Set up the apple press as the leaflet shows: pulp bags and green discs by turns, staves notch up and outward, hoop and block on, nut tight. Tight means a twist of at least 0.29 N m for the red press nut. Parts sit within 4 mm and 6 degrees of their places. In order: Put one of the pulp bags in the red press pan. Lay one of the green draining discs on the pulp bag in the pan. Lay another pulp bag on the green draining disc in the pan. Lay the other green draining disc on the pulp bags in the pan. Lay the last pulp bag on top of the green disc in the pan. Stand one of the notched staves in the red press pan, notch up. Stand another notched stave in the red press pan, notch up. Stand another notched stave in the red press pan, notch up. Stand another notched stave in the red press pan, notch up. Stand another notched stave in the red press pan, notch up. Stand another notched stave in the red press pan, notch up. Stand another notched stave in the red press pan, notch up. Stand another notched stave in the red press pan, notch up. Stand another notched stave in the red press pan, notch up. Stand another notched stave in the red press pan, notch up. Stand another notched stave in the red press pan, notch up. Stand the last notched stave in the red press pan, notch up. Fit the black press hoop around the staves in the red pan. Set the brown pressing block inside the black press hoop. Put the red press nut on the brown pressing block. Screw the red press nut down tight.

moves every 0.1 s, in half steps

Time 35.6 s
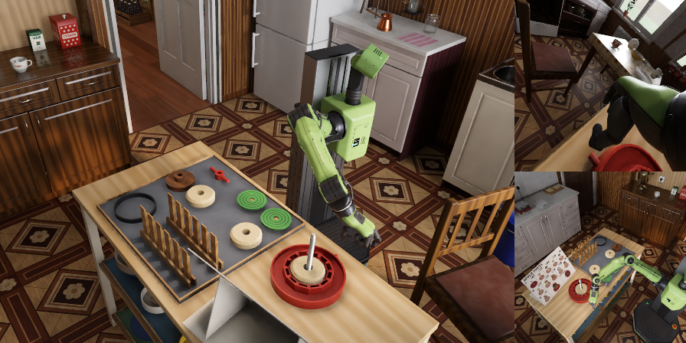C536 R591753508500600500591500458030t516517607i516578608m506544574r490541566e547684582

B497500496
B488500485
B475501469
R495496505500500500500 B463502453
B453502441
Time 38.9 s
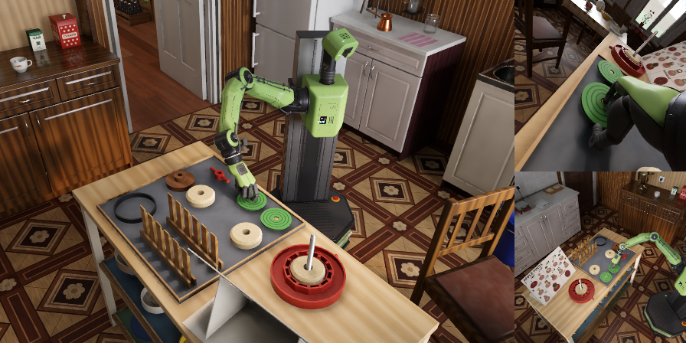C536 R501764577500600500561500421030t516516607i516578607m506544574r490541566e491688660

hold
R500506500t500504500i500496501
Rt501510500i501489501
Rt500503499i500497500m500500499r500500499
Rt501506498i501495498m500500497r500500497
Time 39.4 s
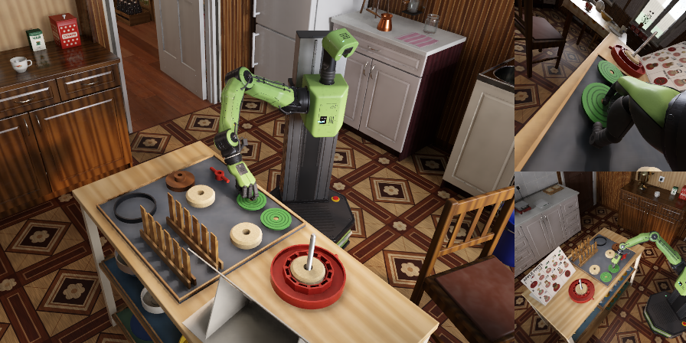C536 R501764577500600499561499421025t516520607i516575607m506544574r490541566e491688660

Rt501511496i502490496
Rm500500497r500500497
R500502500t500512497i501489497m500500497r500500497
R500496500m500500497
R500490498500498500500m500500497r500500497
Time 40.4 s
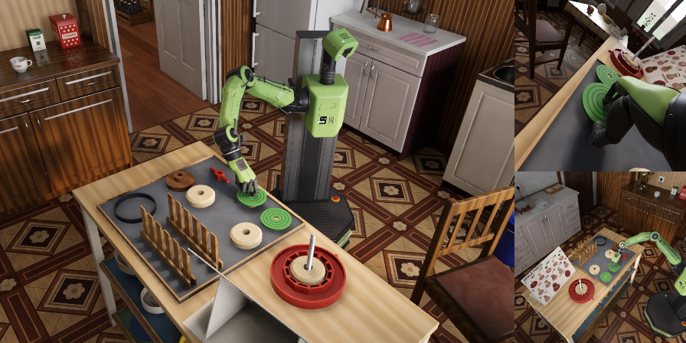C536 R501759576500600500564500423024t517520607i516575607m506544565r490542557e492687661

R500496500
hold
Rm500501499
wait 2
R487480499
R469462496
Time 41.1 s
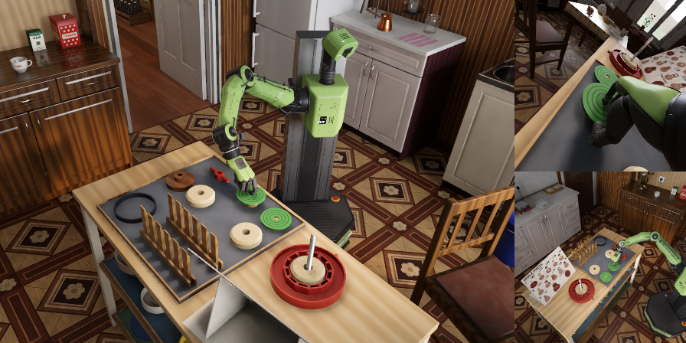C536 R500757576500600500564500423025t517520607i516575607m507545563r490543556e492686661

R440462496
R418476501500504500500
R403490506500506498500
R402498512500506500500
R406504520500506502500
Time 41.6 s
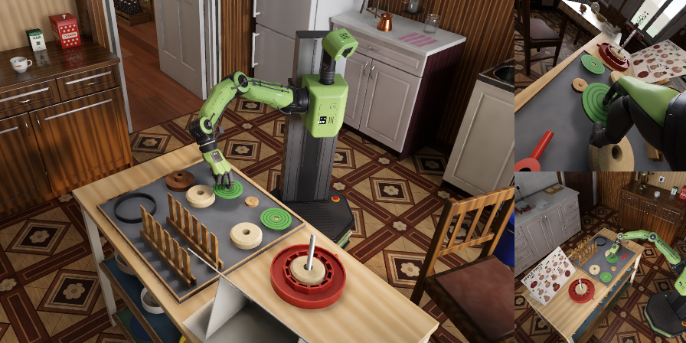C536 R477752578501600499561499421025t517520607i516575607m507545563r490543556e487693661

R413506522500506502500
R427506521500506502500
R443502520
R464500514500504502500
R479500508
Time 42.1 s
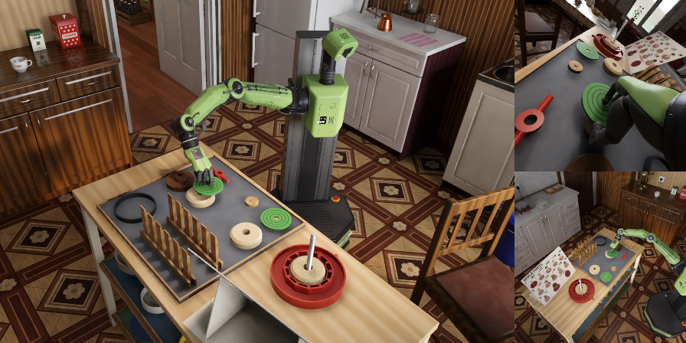C536 R461753583500600499557499418025t517520607i516575607m507545563r490543556e483700662

hold
hold
hold
R502514498502504500500
R502526498502508498500
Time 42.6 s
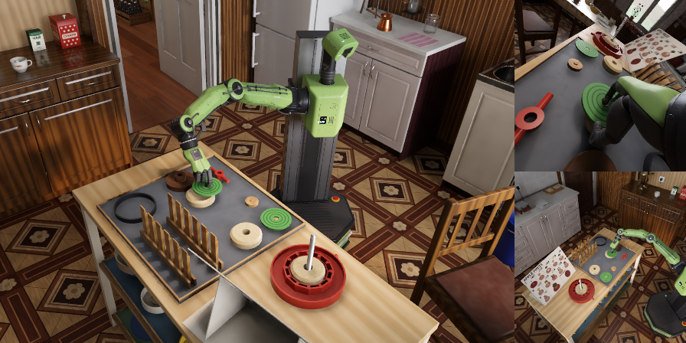C536 R461755583501600501556500417025t517520607i516575607m507545563r490543556e482700661

R502528498502506498500
R500520500t499509497i501491497
R500510500t500503499i501497499
Rt500499500i500501500
Rt500498500i500502500
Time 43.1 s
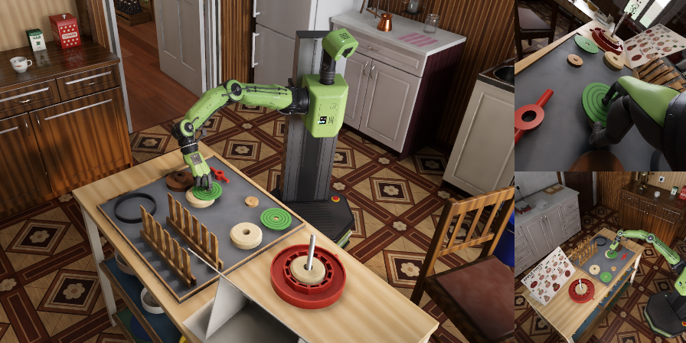C536 R461758583501600501554500416025t517520607i517575607m507545563r490543556e482702662

Rt499498501i499503500
Rt500497500m500499503r500499502
Rt500498500m500499507r500499505
Rt500498500m500498507r500498506
R502496500m500499507r500498506
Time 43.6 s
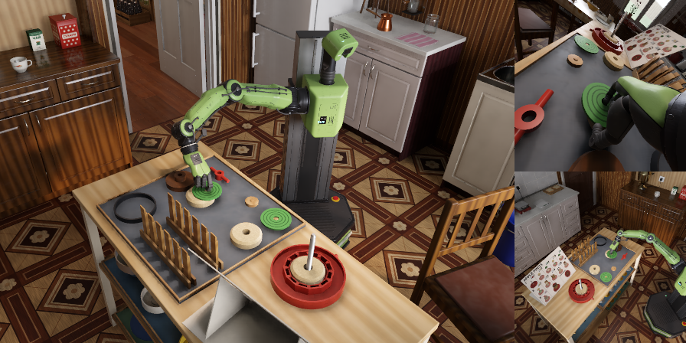C536 R461758583501600501554500416029t516517607i516578607m507543569r490541562e482702662

R502482500m500500505r500499505
R500464500
R500456500m500501502
R500460500
R500476500
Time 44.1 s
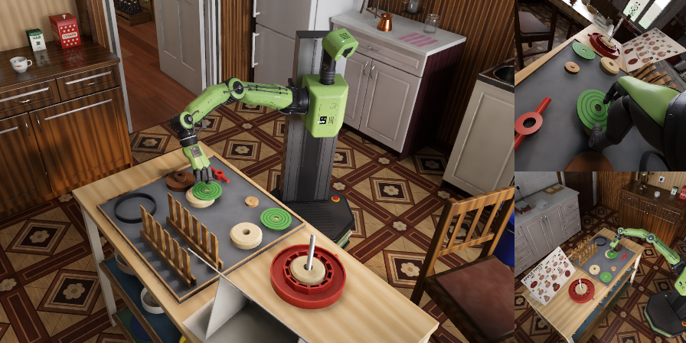C536 R461750582501600501554500416030t516516607i516578607m507544574r490540566e483700661

hold
hold
hold
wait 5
R500494500e500494500
R500484500e500484500
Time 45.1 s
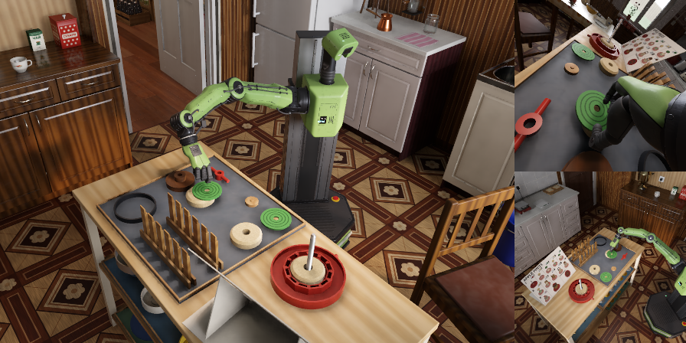C536 R461749582501600501554500416030t516516607i516578607m507544574r490540566e483699661

R500474500e500474500
R500466502e500468500
R500460500e500462500
R500454500e502458500
R502446500e502454500
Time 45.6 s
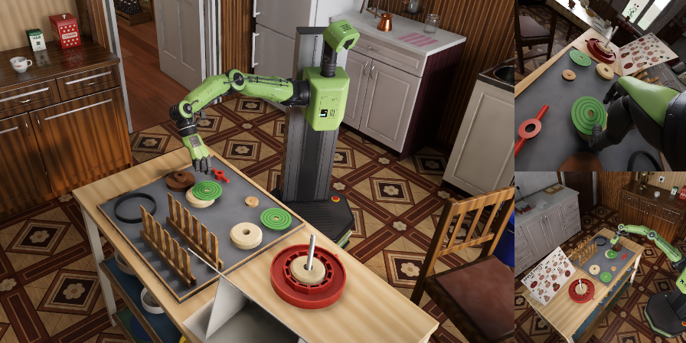C536 R461738583501600501554500416030t516516607i516578607m507544574r490540566e483690661

R502448500e502454500
R500454500e500456500
R500460500e500458500
R500460500e500458500
R502458500e500458500
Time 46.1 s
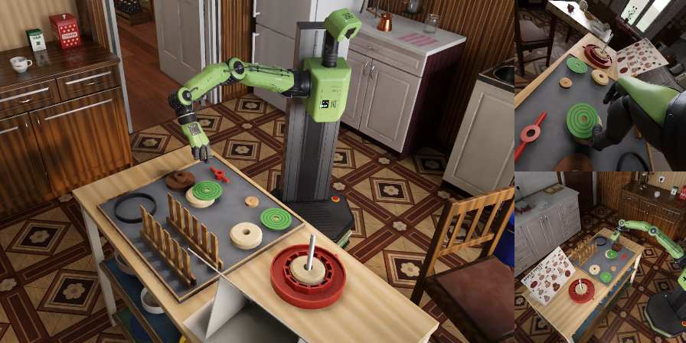C536 R461728582501600501554500416030t516516607i516578607m507544574r490540566e484679661

R502458500e500458500
R500456500e500458500
R500458500e500458500
R500456500e500458500
R500458500e500458500
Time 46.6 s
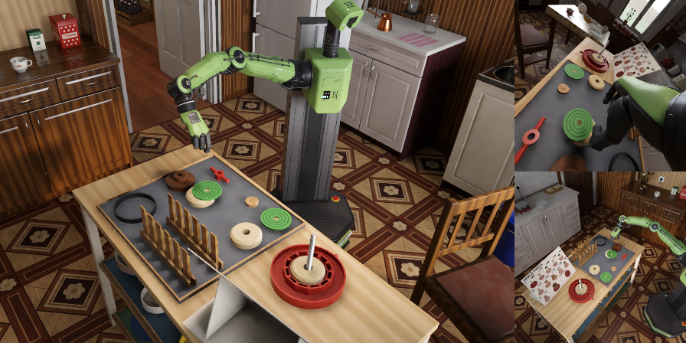C536 R461715582501600501554500416030t516516607i516578607m507544574r490540566e484668661

R500458500e500458500
R500456500e500458500
R500458500e500458500
R502458500e500458500
R502460500e500458500
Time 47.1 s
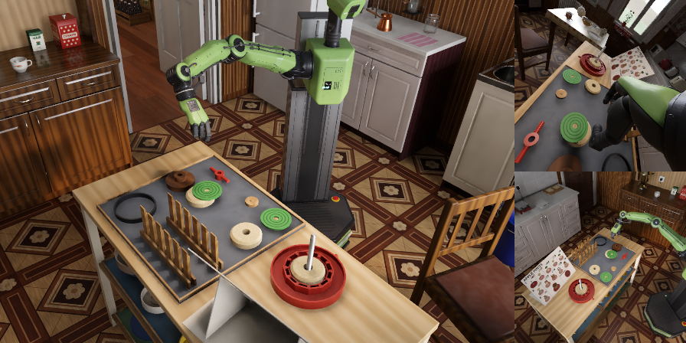C536 R461704582501600501554500416030t516516607i516578607m507544574r490540566e484657661

R500458500e500458500
R500456500e500456500
R500454500e500456500
R500454500e500456500
R500456500e500456500
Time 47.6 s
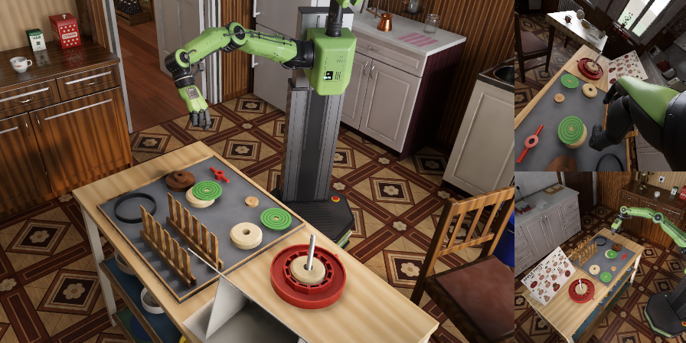C536 R461694583501600501554500416030t516516607i516578607m507544574r490540566e484645661

R502456500e500456500
R502458500e500458500
R500458500e500460500
R500460500e500460500
R500460500e500460500
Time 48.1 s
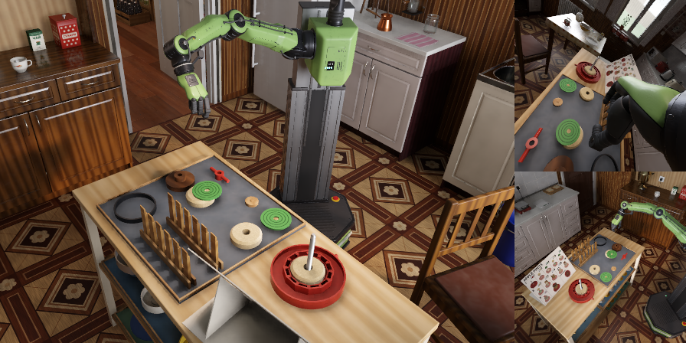C536 R461682582501600501554500416030t516516607i516578607m507544574r490540566e484634661

R500460500e500460500
R500462500e500460500
R500466500e498460500
R500474500e498464500
R500482500e498476500
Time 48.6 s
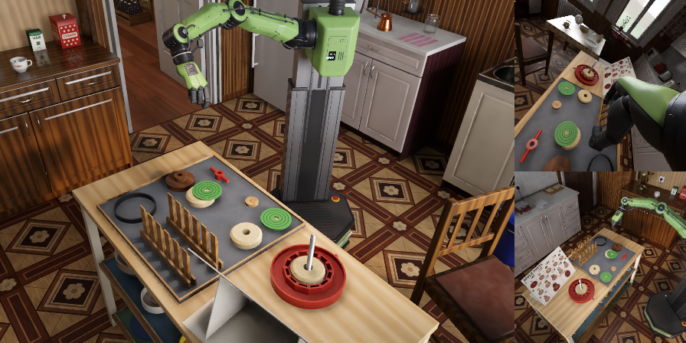C536 R461673583501600501554500416030t516516607i516578607m507544574r490540566e483624661

R500490500
hold
hold
R502498500
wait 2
Rt500499501i500501503m500500501
Rt501495509i501508512m499501514
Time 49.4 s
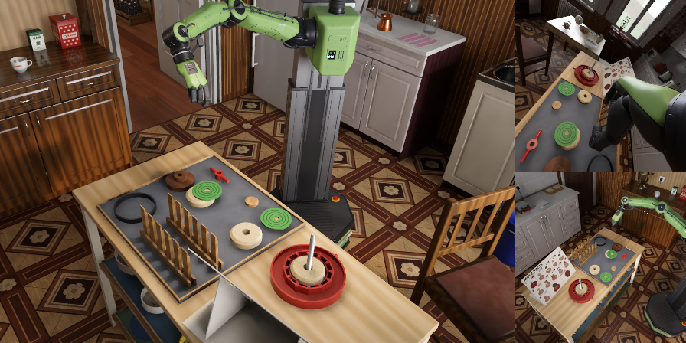C536 R461673582501600501554500416030t516516607i516578608m507544574r490540566e483623661

Rt501485515i503518517m498512534
Rt500477514i503523513m499542547
Rt498478507i505517505m501554535
Rt500486501i506507500m502549516
Rt499494499i504502499m501527502
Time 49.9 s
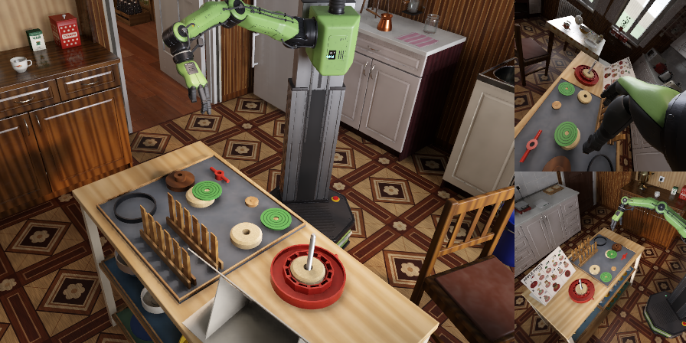C536 R461673582501600501554500416095t516490624i521604625m506595626r490540566e483623661

hold
Rt499500500i501499500m500501499
R500480500500502500500t499509501i501489501m500490499
R500450500500504500500t499512501i500484501m500488500
R500418500498504502500t500513500i500486500m500487500
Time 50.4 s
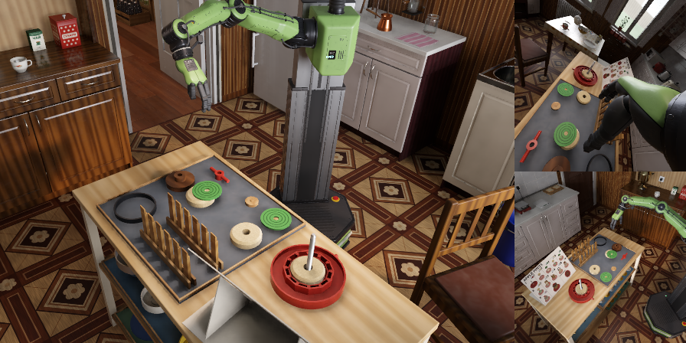C536 R461668582502600501553500415085t515496624i524594625m506597625r490540566e484622660

R499398504496506503500t500512500i500488500m500487500
R486406503489506506500t500513500i500487500m500488500
R465434497478502513500t500514500i500487500m500488500
R443472491471498518500t500512500i500488500m500488500
R430504486470496523500t500510500i500488500m500488500
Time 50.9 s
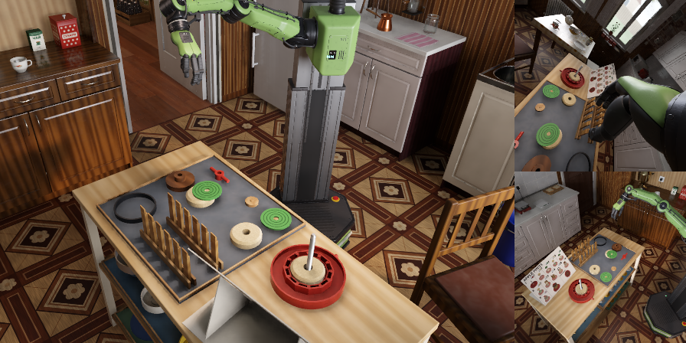C536 R454649581493599487551492415046t515515624i524575625m506578625r490540566e485618661

R425522485470498525500t500510500i500493500m500488500
R426526487471498527500t500509500i500495500m500495500
R428526488473498528500t500504500i500497500m500495500
R427526493474500530500t500503500
R425526495476502532500t500499500i500499500m500499500
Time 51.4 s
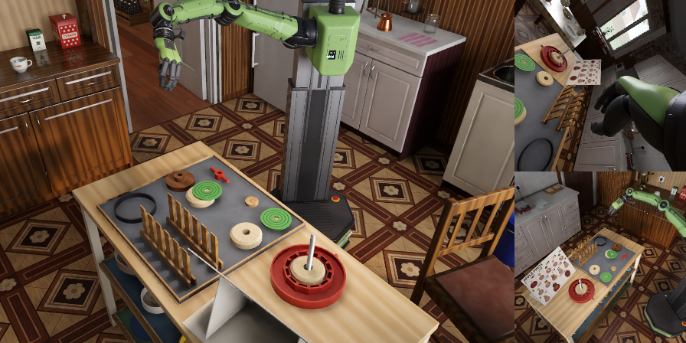C536 R436655578473590465555485418026t515525624i524566625m506567625r490540566e478623668

R424526499478504533500t500506499i500497499m500497499
R427528501480506533500t500503500i500500501m500499500
R427528505481508535500t500506499i499497500m500497499
R428528509485508536500t500499500i500501500m500501500
R431530514487510535500
